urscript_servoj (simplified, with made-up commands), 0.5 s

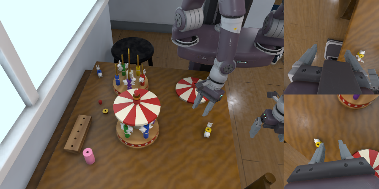R joints -32 12 48 108 -74 20 -36, 356 -93 102, 26 -23 -94, -65 -76 1, 45. L joints -6 30 27 90 0 33 6, 467 145 126, 0 0 -100, 0 -100 0, 94. Torso joints 706. Base. Camera 982 -248 829, -67 -11 -73, -16 99 0
right: servoj([-0.5513, 0.2074, 0.8403, 1.8830, -1.2885, 0.3492, -0.6357])
right: rq_move(133)
left: servoj([-0.1082, 0.5222, 0.4778, 1.5664, -0.0005, 0.5757, 0.1087])
left: rq_move(0)
set_torso([0.706])
set_base([0.000, 0.000, 0.0000])

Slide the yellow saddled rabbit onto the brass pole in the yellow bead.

right: servoj([-0.5806, 0.2366, 0.9852, 1.6791, -1.6320, 0.2515, -0.7439])
set_base([0.000, 0.000, 0.0002])
